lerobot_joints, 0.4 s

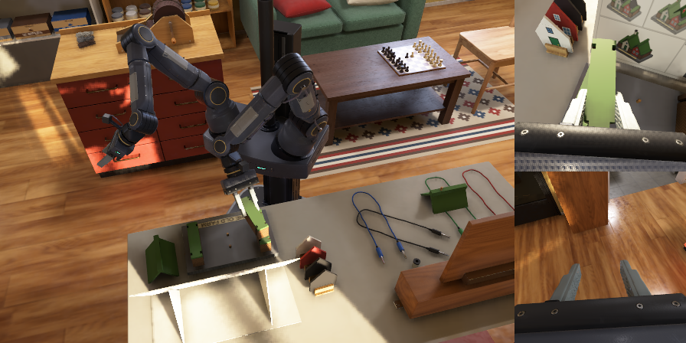R joints 30 28 43 107 86 -80 115, 506 -376 209, 33 -69 -64, -90 -43 0, 56. L joints -26 37 5 115 105 -67 135, 456 153 126, 41 54 -73, 79 -61 0, 36. Torso joints 484. Base. Camera 1200 583 1148, -63 -33 -70, -43 90 -4
{"right_j1.pos": 29.8, "right_j2.pos": 28.0, "right_j3.pos": 42.8, "right_j4.pos": 106.5, "right_j5.pos": 86.0, "right_j6.pos": -79.9, "right_j7.pos": 115.5, "right_grip.pos": 51, "left_j1.pos": -26.0, "left_j2.pos": 37.2, "left_j3.pos": 5.4, "left_j4.pos": 115.0, "left_j5.pos": 104.8, "left_j6.pos": -67.2, "left_j7.pos": 135.4, "left_grip.pos": 33, "t1.pos": 484.0, "forward.pos": 0.0, "left.pos": 0.0, "turn_left.pos": 0.0}

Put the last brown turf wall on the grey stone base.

{"right_j1.pos": 29.8, "right_j2.pos": 27.9, "right_j3.pos": 42.8, "right_j4.pos": 106.6, "right_j5.pos": 86.1, "right_j6.pos": -79.9, "right_j7.pos": 115.5, "right_grip.pos": 51, "left_j1.pos": -26.9, "left_j2.pos": 46.7, "left_j3.pos": 5.7, "left_j4.pos": 107.7, "left_j5.pos": 96.9, "left_j6.pos": -61.7, "left_j7.pos": 131.7, "left_grip.pos": 23, "t1.pos": 484.0, "forward.pos": 0.1, "left.pos": 0.0, "turn_left.pos": 0.0}
